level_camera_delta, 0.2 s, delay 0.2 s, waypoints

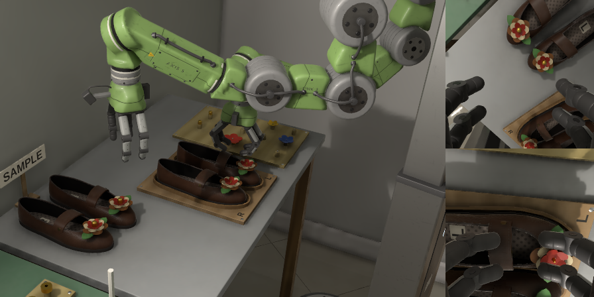R 82 810 1388, -4 100 1, 95 4 -31, 36, tips 18 -26 131, 18 26 131, -18 26 131, -18 -26 131. L -167 643 1108, 0 100 0, -41 0 91, 77, tips 18 47 147, 18 -47 147, -18 -47 147, -18 47 147. Base. Camera 883, 3 50 86, 100 -6 0

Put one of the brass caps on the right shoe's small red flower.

R461500585501498501492t500506500i500496500m500496500r500504500 L500500500500500500501t500501500i500500500m500499500r500500500 B500500500
